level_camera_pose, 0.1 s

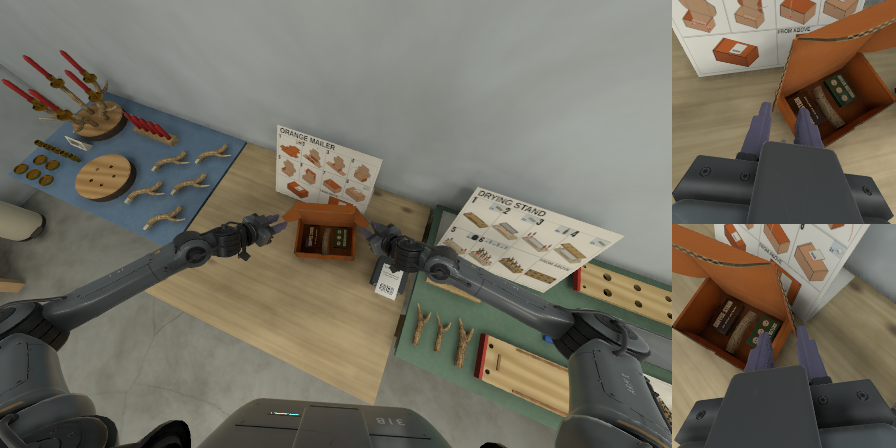R 113 716 260, -37 70 61, 85 -3 53, 30. L -195 717 285, 46 70 54, 74 3 -67, 30. Base. Camera 920, 0 93 36, 100 0 0
R528679315463570561585497553030 L451679321546570554574503433030 B500500500

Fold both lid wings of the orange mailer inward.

R531678319458575551588520544000 L449678326551575542578480441000
